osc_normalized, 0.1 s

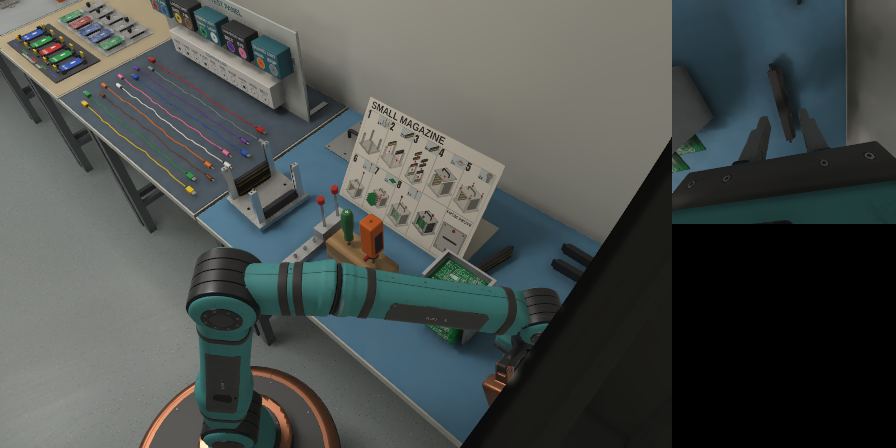R 463 -532 63, 0 0 -100, -12 -99 0, 39. Base. Camera -100 -608 1142, 47 45 -76, 62 -78 -8

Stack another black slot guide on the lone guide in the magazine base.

[-0.001, -0.003, -0.067, 0.000, 0.000, 0.000, 0.29, 0.000, 0.000, 0.000]
